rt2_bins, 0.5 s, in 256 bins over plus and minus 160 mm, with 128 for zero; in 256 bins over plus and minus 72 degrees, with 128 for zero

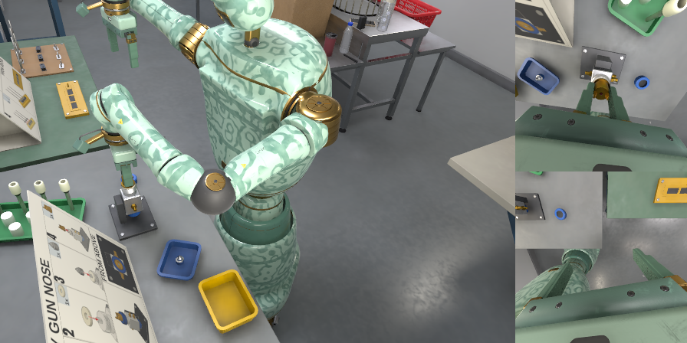R 298 -311 314, 0 1 -100, 0 -100 -1, 110. L 463 -15 153, 0 0 -100, -27 -96 0, 26. Base. Camera 719 691 821, -53 -53 -66, -75 65 9

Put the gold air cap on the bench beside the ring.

0 128 128 128 128 128 128 0 120 124 161 128 128 128 255 128 128 128
